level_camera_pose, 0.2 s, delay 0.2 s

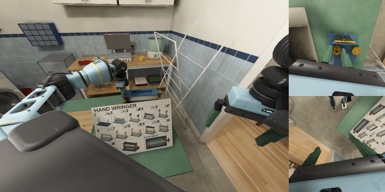R 246 245 143, 0 100 0, -89 0 46, 110. L -151 438 551, -1 100 -1, 8 1 100, 27. Base. Head 27 40. Camera 1439, 0 64 77, 100 0 0
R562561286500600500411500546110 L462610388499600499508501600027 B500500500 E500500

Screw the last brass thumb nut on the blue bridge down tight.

L462610388499600498580502560017
